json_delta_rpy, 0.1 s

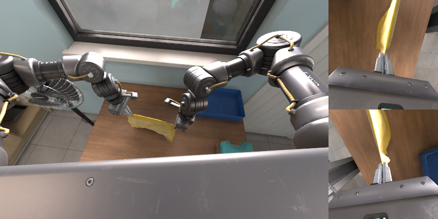R 349 -77 258, -1 20 -98, 94 -33 -8, 2. L 429 160 258, -7 -19 -98, -95 32 1, 2. Base. Camera 115 -3 855, 48 -3 -88, -6 -100 0

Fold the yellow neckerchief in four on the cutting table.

{"right": {"position": {"x": 6.9, "y": -2.5, "z": 10.3}, "rotation": {"roll": 0.4, "pitch": -0.1, "yaw": 3.0}, "grip": 0.00}, "left": {"position": {"x": -6.5, "y": 0.6, "z": 10.1}, "rotation": {"roll": -0.3, "pitch": 0.5, "yaw": 3.1}, "grip": 0.00}}
